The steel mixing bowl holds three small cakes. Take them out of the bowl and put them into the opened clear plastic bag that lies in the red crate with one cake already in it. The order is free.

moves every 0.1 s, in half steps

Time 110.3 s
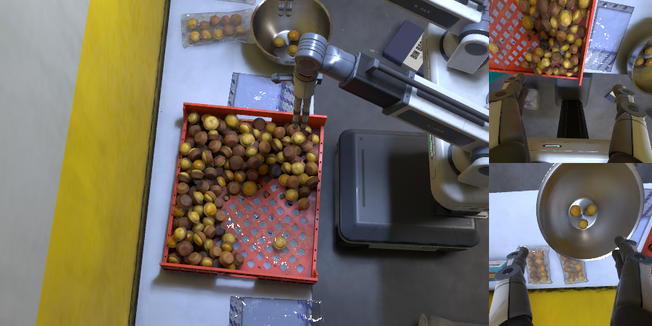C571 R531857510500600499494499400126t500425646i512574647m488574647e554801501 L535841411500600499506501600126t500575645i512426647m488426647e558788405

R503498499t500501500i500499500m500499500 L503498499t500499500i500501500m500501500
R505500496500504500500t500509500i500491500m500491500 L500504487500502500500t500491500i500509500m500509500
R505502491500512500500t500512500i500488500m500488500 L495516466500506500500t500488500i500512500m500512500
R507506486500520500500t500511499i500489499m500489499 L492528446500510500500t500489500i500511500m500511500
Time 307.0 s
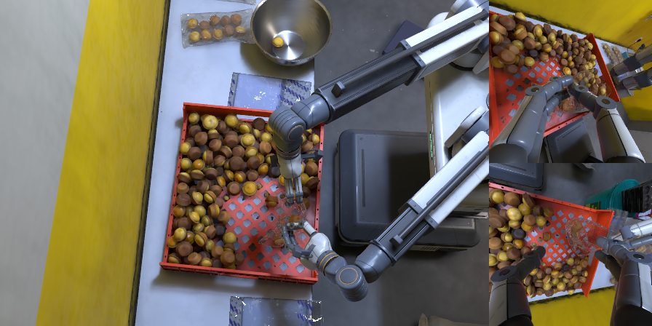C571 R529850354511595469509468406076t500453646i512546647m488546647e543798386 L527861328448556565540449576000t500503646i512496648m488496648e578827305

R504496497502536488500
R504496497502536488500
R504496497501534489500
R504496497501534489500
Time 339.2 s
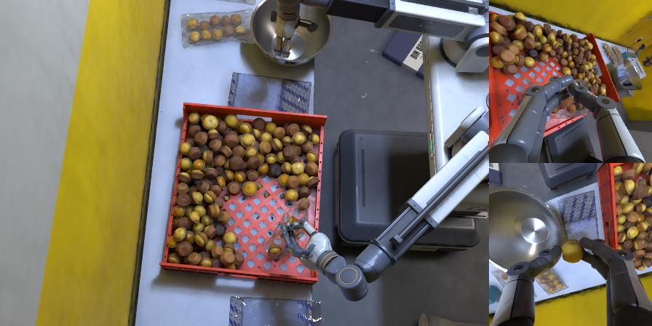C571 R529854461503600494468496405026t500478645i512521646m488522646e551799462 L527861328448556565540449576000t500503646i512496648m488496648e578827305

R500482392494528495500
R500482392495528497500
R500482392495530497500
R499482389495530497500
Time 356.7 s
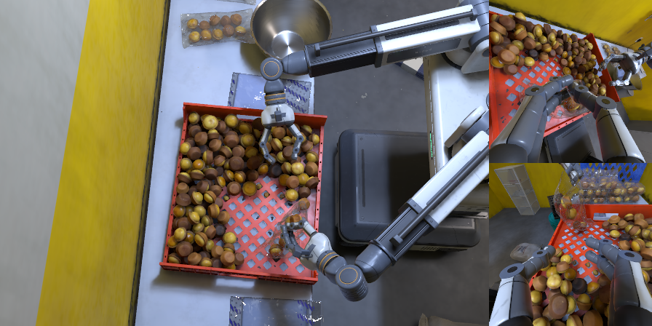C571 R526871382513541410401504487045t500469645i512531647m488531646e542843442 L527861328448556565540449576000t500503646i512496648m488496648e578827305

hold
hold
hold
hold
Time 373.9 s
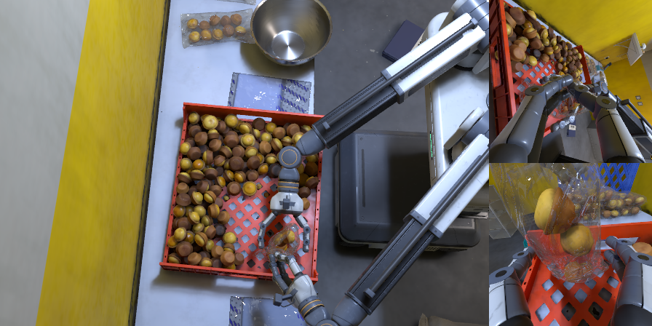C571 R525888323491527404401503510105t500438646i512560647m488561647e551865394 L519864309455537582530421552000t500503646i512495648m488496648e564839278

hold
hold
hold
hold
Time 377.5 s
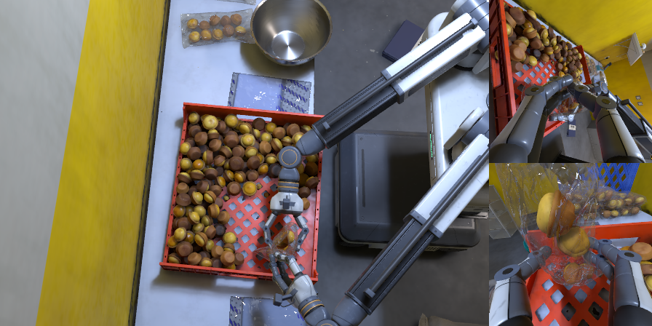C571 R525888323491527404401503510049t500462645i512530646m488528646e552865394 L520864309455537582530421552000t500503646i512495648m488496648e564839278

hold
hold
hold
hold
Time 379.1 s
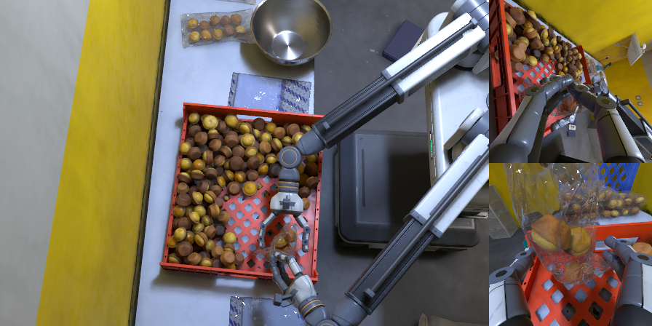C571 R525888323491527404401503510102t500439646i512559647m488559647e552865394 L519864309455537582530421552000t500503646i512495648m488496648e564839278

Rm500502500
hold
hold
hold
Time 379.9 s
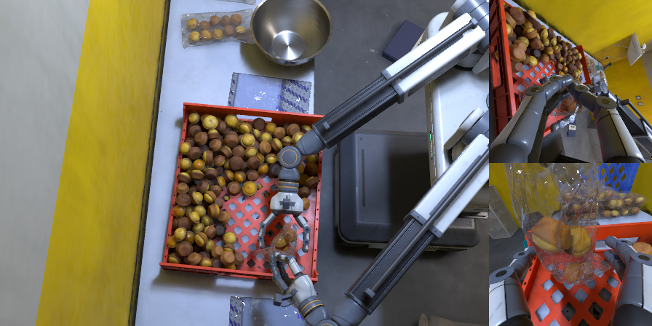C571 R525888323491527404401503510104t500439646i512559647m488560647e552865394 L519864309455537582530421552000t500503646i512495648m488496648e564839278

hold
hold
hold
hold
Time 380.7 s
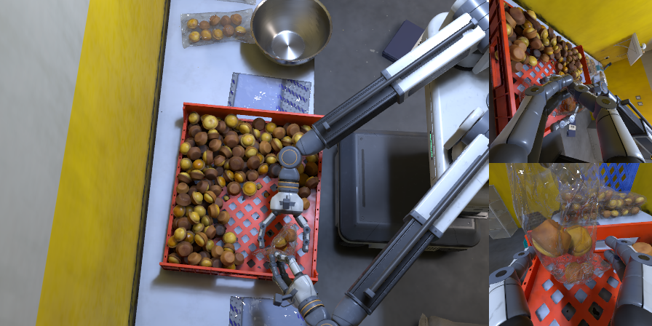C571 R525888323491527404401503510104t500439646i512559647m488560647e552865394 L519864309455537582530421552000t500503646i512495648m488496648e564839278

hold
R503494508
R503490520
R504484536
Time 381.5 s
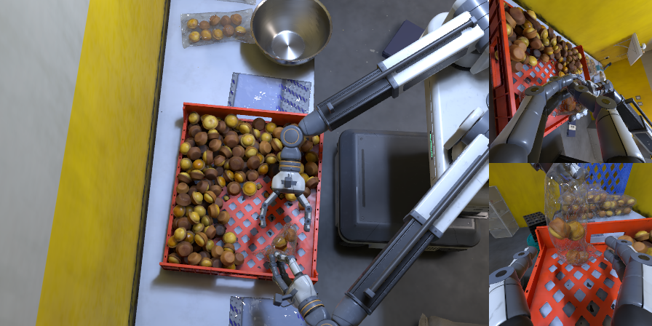C571 R527883338491527404401503511104t500439646i512559647m488560647e554860406 L520864309455537582530420552000t500503646i512495648m488496648e564839278

R505474568500498500500
R502474569500496500500
R502474569500494500500
R502474569500494500500
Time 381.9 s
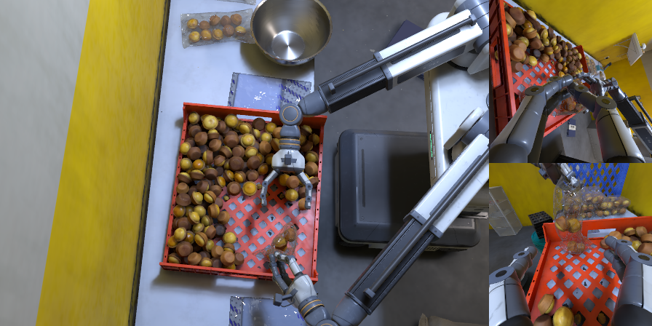C571 R527878353493527404400503508104t500439646i512559647m488560647e554856419 L520864309455537582530421552000t500503646i512495648m488496648e564839278

R500474570500492500500
R500476570501492498500
R499476567501492498500
R501478559500494500500
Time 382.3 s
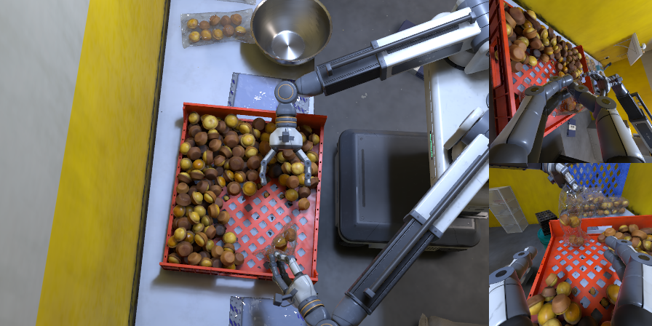C571 R527873367499528404400503502104t500439646i512559647m488560647e552852431 L519864309455537582530421552000t500503646i512495648m488496648e564839278

R501482550500494500500
R501488532
R501492516
hold
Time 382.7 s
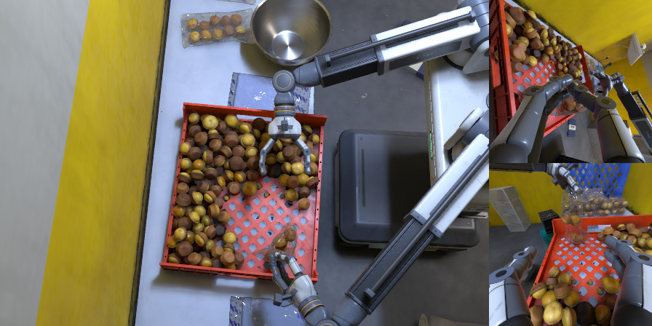C571 R527871373500528404400503500104t500439646i512559647m488560647e551850437 L519864309455537582530421552000t500503646i512495648m488496648e564839278

hold
hold
hold
hold
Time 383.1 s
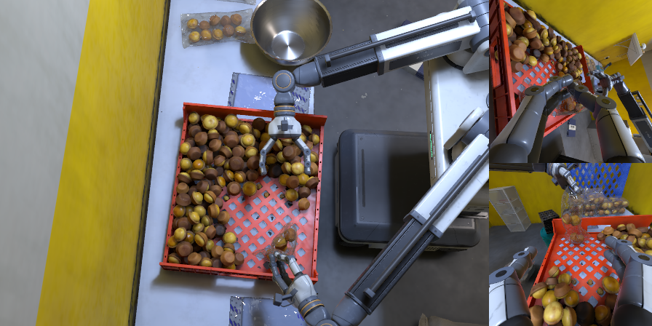C571 R527871373501528404400503500104t500439646i512559647m488560647e551850437 L519864309455537582530421553000t500503646i512495648m488496648e564839278

R503498499
hold
hold
hold
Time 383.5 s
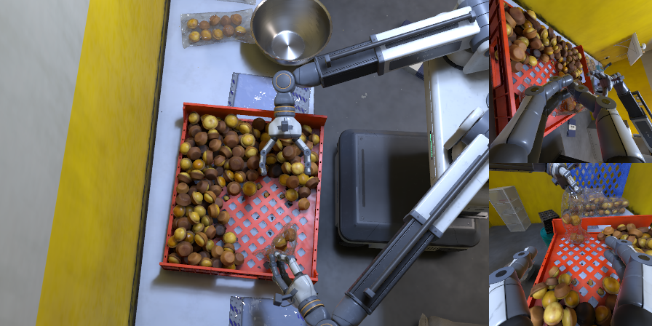C571 R527871372501528404400503500104t500439646i512559647m488560647e551850436 L519864309455537582530421553000t500503646i512495648m488496648e564839278

hold
hold
hold
hold
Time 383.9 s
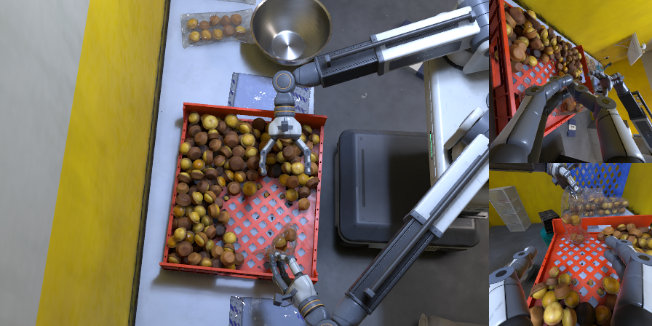C571 R527871372501528404400503500104t500439646i512559647m488560647e551850436 L519864309455537582530421553000t500503646i512495648m488496648e564839278

hold
hold
hold
hold
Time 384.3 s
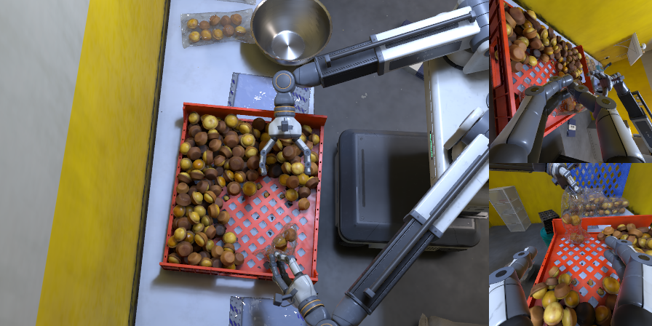C571 R527871372501528404400503500104t500439646i512559647m488560647e551850436 L520864309455537582530421553000t500503646i512495648m488496648e564839278

R502496505 L504496502
R503486524504498502500 L509490509497496501500
R505476547508498502500 L515484519493492501500
R507466569515496501500 L521478529491488500500
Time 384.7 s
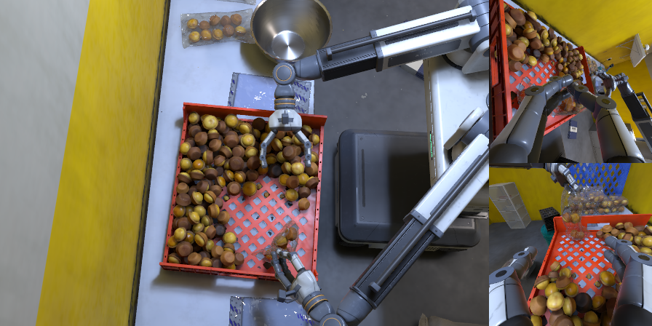C571 R528869379501532405400503499104t500439646i512559647m488560647e551846440 L521863312452539578529422556000t500503646i512496648m488496648e567837281

R509464582517496502500 L525476534490484502500
R510464589517496502500 L529476535489482503500
R512468590519494503500 L532478535487482502500
R511474591520494501500 L534484534487482502500
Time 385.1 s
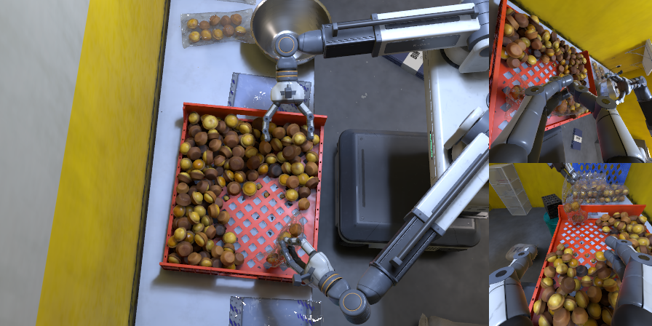C571 R530862398504545411400501496104t500439646i512559647m488560647e552835452 L527859318442545568522428566000t500503646i512496648m488496648e578831294

R511478591520494501500 L537490533487482502500
R511482591517494502500 L538492531487482502500
R511484591519494503500 L539496529487482502500
R511488591520496501500 L534506527489484503500
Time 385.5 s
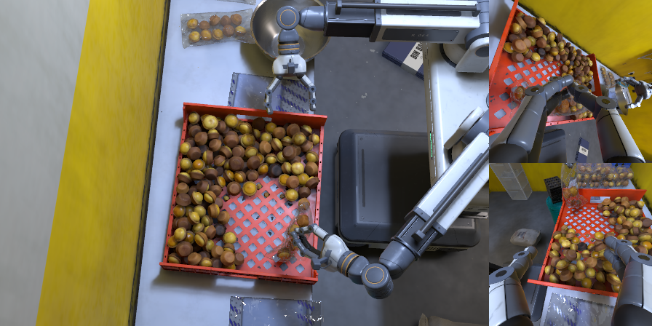C571 R532860415506555417400500493104t500439646i512559647m488560647e553827465 L533858324434549557515434574000t500503646i512496648m488496648e591828308

R511488591520496501500 L524516524492488503500
R511488591517494502500 L510520516495492502500
R512488590517494502500 L501520507
R510490580517494502500 L498512504
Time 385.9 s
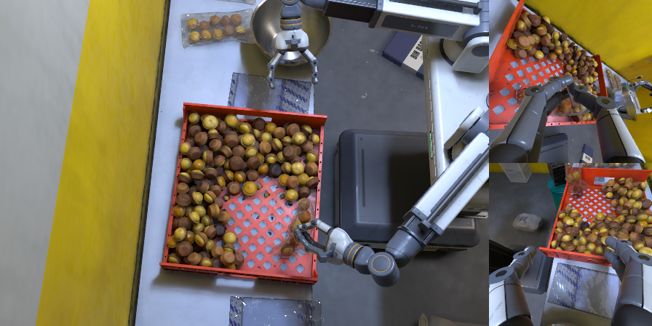C571 R534858435507565425400500490104t500439646i512559647m488560647e554820477 L536862327429550550511437577000t500503646i512496648m488496648e596830315

R508492563515496501500
R506496537
hold
hold
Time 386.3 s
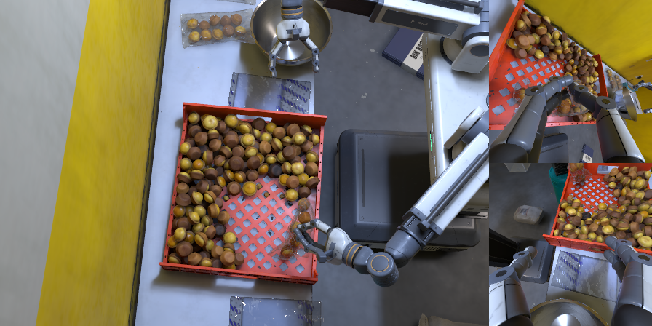C571 R535857443508570429401500489104t500439646i512559647m488560647e555817482 L536863327429550550511437577000t500503646i512496648m488496648e596831315

hold
hold
hold
hold
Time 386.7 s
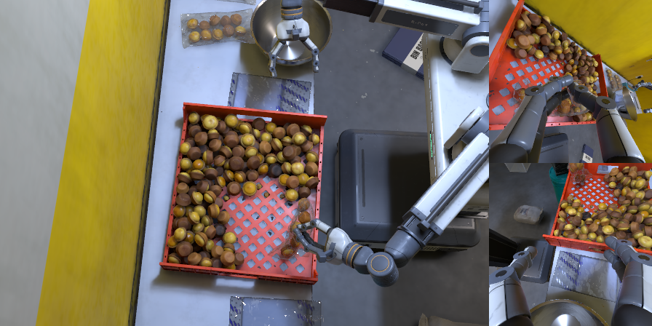C571 R535857443508570429401500489104t500439646i512559647m488560647e555817482 L536863327429550550511437577000t500503646i512496648m488496648e596831315

hold
hold
hold
hold
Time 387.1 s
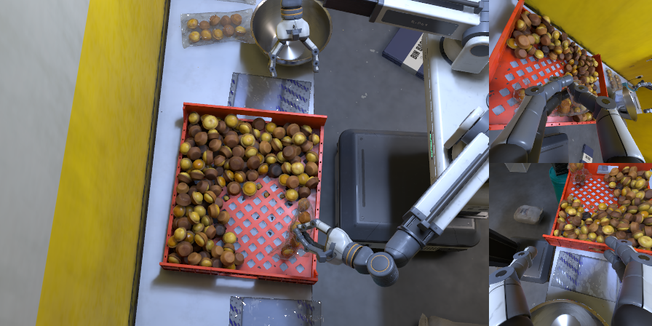C571 R535857443508570429401500489104t500439646i512559647m488560647e555817482 L536863327429550550511437577000t500503646i512496648m488496648e596831315

hold
L493498505494498495500
L482500513489496490500
L471500521484494487500
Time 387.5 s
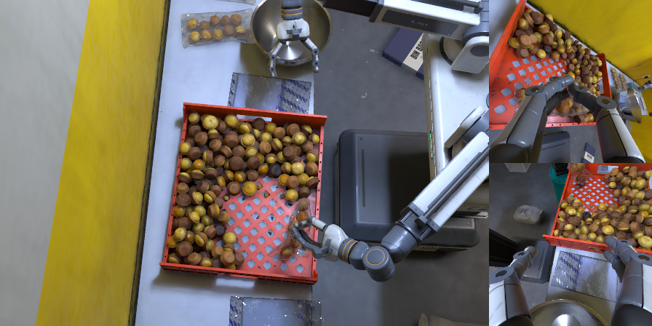C571 R535857443508570429401500489104t500439646i512559647m488560647e555817482 L533864329431556546506441581000t500503646i512496648m488496648e594829317

L466502525481494485500
L462504530476492481500
L457506530475490478500
L455510530475490478500
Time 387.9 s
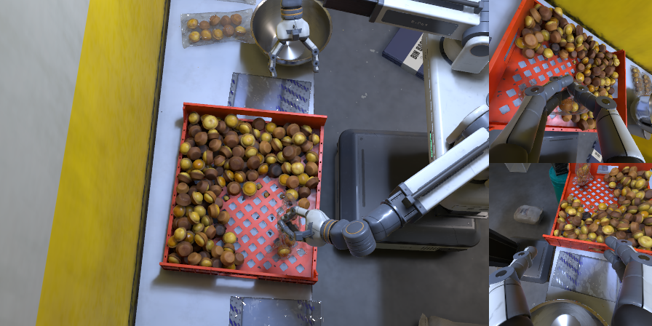C571 R535857443508570429401500489104t500439646i512559647m488560647e555817482 L526865334437570534496454589000t500503646i512496648m488496648e585823328

L456514529474490480500
L458516528474490480500
L458518528474490480500
L459522526473490479500
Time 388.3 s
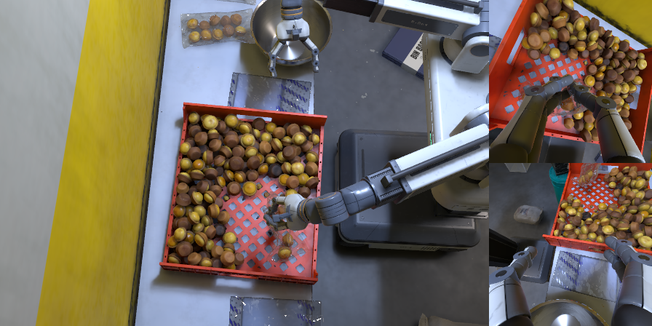C571 R535857443508570429401500489104t500439646i512559647m488560647e555817482 L515870340449585512482475595000t500503646i512496648m488496648e572820340

L459524526474490477500
L460528524475492478500
L461530523474492480500
L465534520474490480500
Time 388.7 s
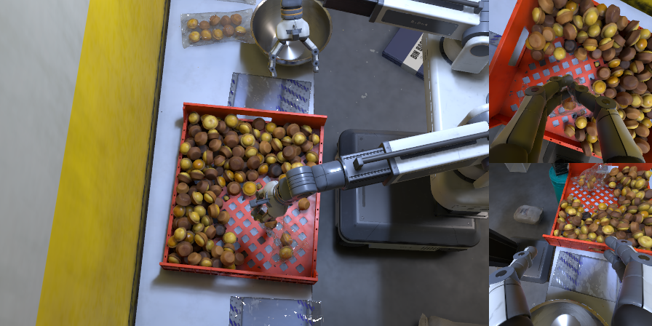C571 R535857443508570429401500489104t500439646i512559647m488560647e555817482 L508876344461592495474494597000t500503646i512496648m488496648e556821352

L466534518475490478500
L467538516474490477500
L468540515473492479500
L470540514474492480500
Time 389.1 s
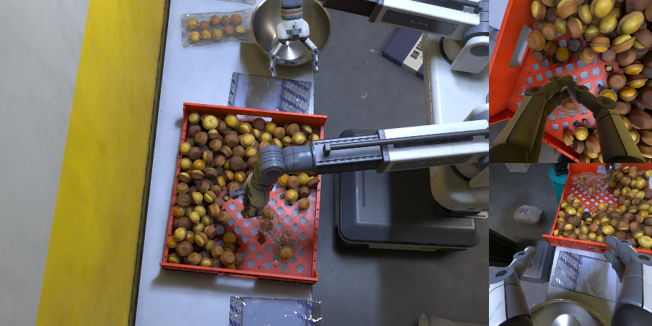C571 R535857443508570429401500489104t500439646i512559647m488560647e555817482 L500884346477594475468517593000t500504646i512496648m488496648e540827365

L473542513474490480500
L474544511474490480500
L477546510475492478500
L481542506479492480500
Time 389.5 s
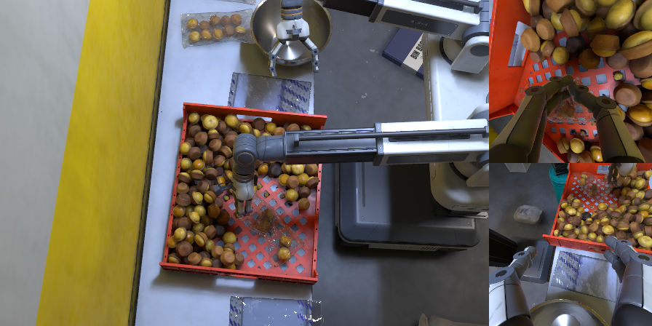C571 R535857443508570429401500489104t500439646i512559647m488560647e555817482 L494895349496589455467541585000t500504647i512496648m488496648e524837375

L484536505481492485500
L489528503484494487500m500510496
L492520503489496490500
L497510501494498495500
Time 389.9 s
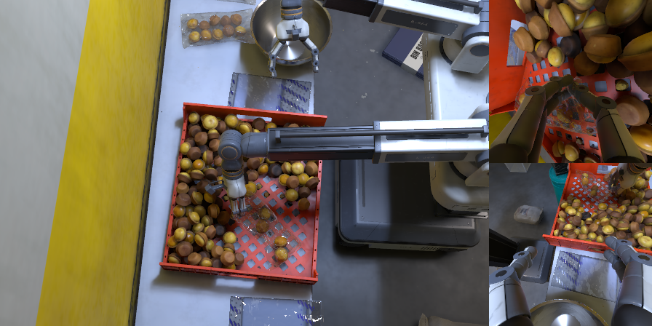C571 R535857443508570429401500489104t500439646i512559647m488560647e555817482 L492901349505584447467552579000t500504647i512496648m488496648e514845381

R503496499
hold
hold
hold
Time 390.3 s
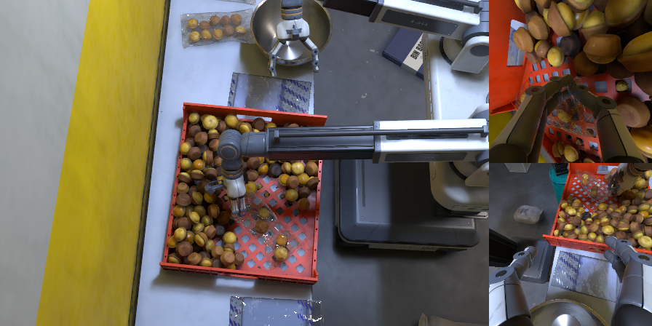C571 R535857443508570429401500489104t500439646i512559647m488560647e555817481 L492901349505584446468553578000t500504647i512496648m488496648e514846382

hold
L501498498
L502498496
hold
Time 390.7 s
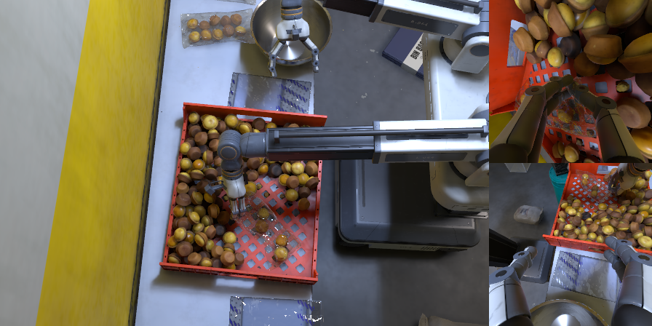C571 R535857443508570429401500489104t500439646i512559647m488560647e555817481 L492901349505584446468553579000t500504647i512496648m488497648e514846381

hold
hold
hold
hold
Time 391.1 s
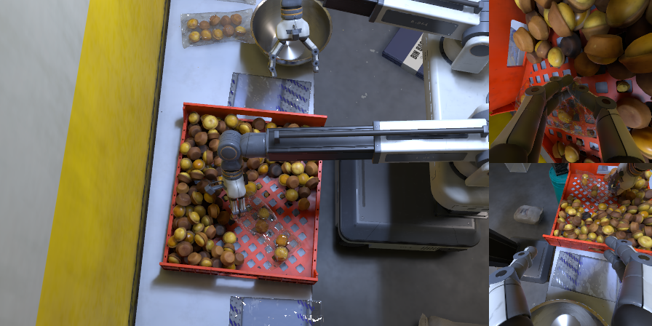C571 R535857443508570429401500489104t500439646i512559647m488560647e555817481 L492901349505584446468553579000t500504647i512496648m488497648e514846381

hold
hold
hold
hold
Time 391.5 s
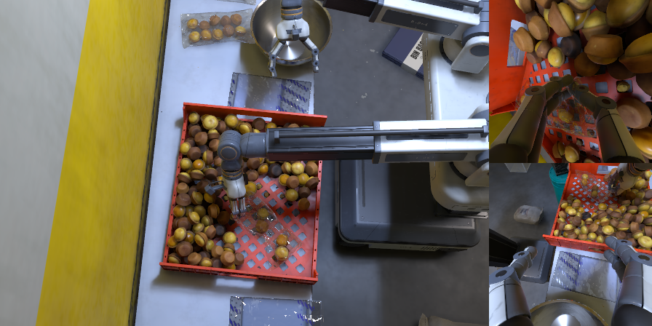C571 R535857443508570429401500489104t500439646i512559647m488560647e555817481 L492901349505584446468553579000t500504647i512496648m488497648e514846381

hold
hold
Lt500490495i500508496m500508496
Lt500501497i500498498m500498498
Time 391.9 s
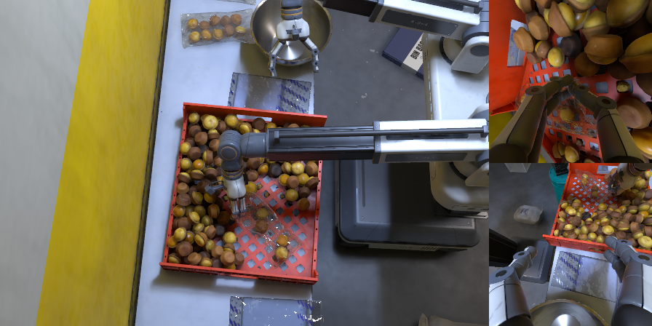C571 R535857443508570429401500489104t500439646i512559647m488560647e555817481 L492901349505584446468553579000t500504647i512496648m488497648e514846381

Lt500517499i500482499m500482499
Lt500521499i500479499m500479499
Lt500523500i500478500m500477500
hold
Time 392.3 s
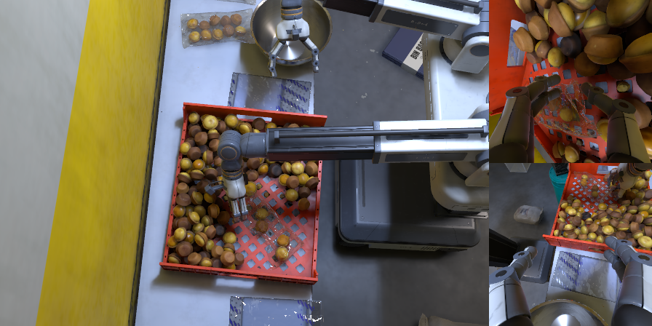C571 R535857443508570429401500489104t500439646i512559647m488560647e555817481 L492901349505584446468553579035t500527645i512475647m488475646e514846381

Lt500507500m500493500
hold
hold
hold
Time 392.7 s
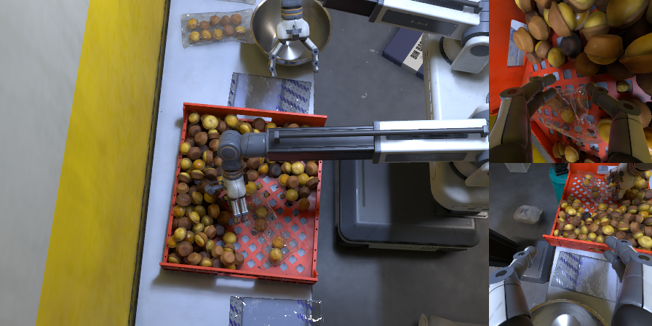C571 R535857443508570429401500489104t500439646i512559647m488560647e555817481 L492901349505584446468553579044t500531645i512470647m488471646e514846381

hold
hold
hold
hold
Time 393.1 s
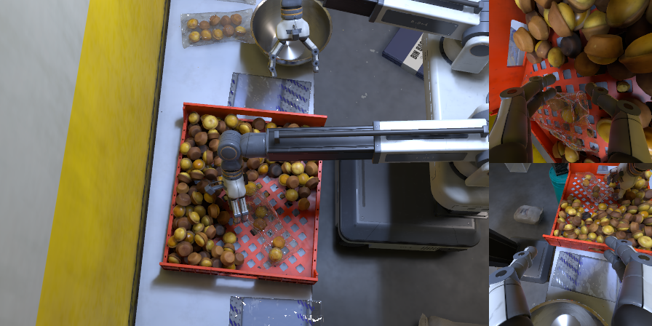C571 R535857443508570429401500489104t500439646i512559647m488560647e555817481 L492901349505584446468553579044t500531646i512470647m488471646e514846381

hold
hold
L502496501
L499492506
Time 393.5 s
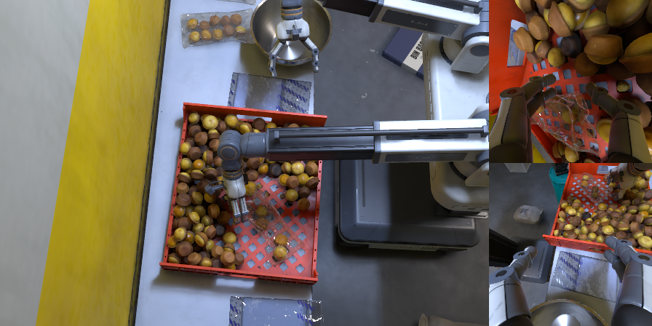C571 R535857443508570429401500489104t500439646i512559647m488560647e555817481 L492901349505584446468553579044t500531646i512470647m488471646e514846381

L497486514
L495482522
L493476526
L494466524
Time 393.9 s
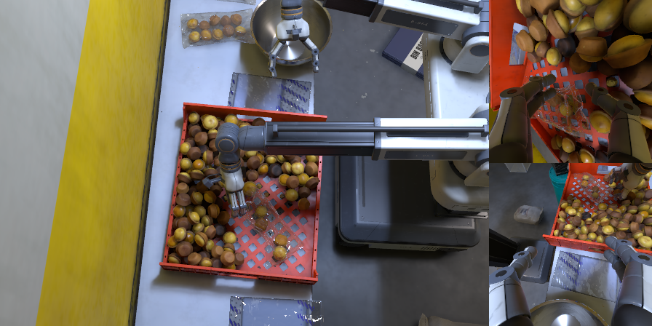C571 R535857443508570429401500489104t500439646i512559647m488560647e555817481 L491898353505584446468553579044t500531646i512470647m488471646e513844385

L497458519
L499452511
L499450506
L502450505
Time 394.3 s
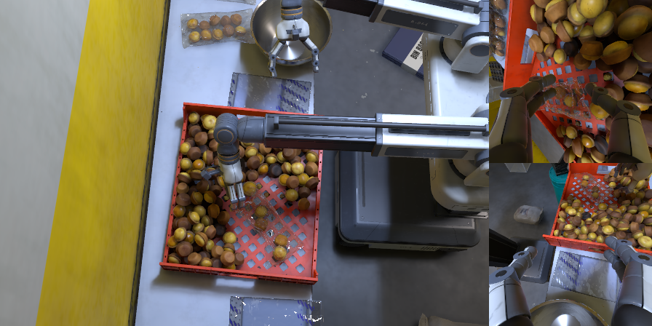C571 R535857443508570429401500489104t500439646i512559647m488560647e555817481 L490888356505584446468553579044t500531646i512470647m488471646e512836387

L502452505
L502458505
L500466504
L501480503
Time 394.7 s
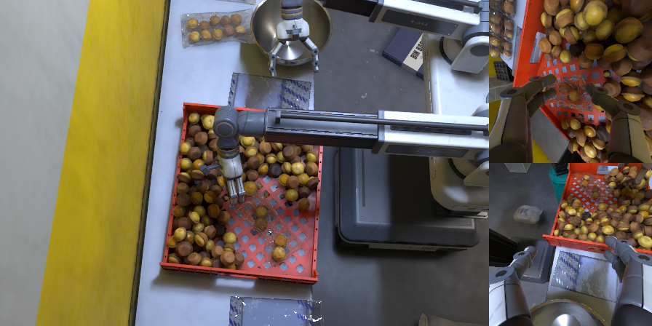C571 R535857443508570429401500489104t500439646i512559647m488560647e555817482 L490880357505584446468553579044t500531646i512470647m488470646e512829388

hold
hold
hold
hold
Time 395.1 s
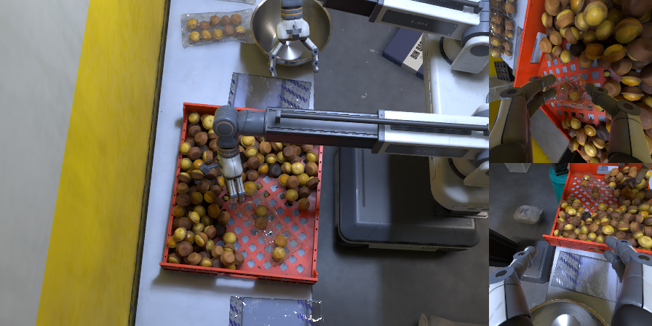C571 R535857443508570429401500489104t500439646i512559647m488560647e555817481 L490880357505584446468553579044t500531646i512470647m488470646e512828388

hold
hold
hold
L509474491t500502500i500498500m500498500
